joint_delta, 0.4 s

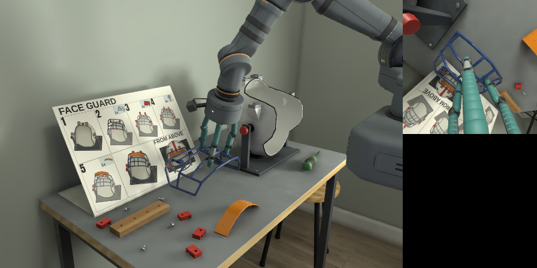R joints 60 -90 50 99 -45 26 146, 570 26 99, 30 -10 -95, -95 -3 -30, 69. Torso joints 747. Camera -15 760 472, 62 -72 -31, -76 -65 0

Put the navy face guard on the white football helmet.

R479521454518531527452494
